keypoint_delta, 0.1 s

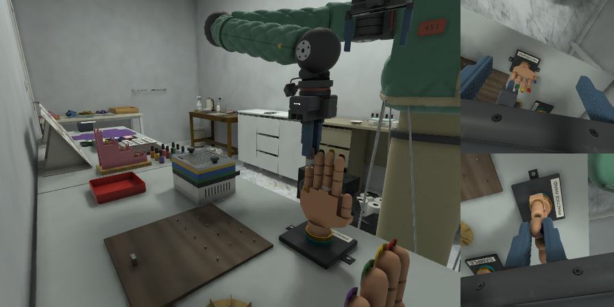R 180 143 535, 0 100 0, 80 0 60, 17. L 354 -95 649, 0 100 0, 75 0 -66, 110. Base. Camera 1167, 0 27 96, 100 2 0

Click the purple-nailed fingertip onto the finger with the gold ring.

R501508500512500509486500489 L501500500 B500500500
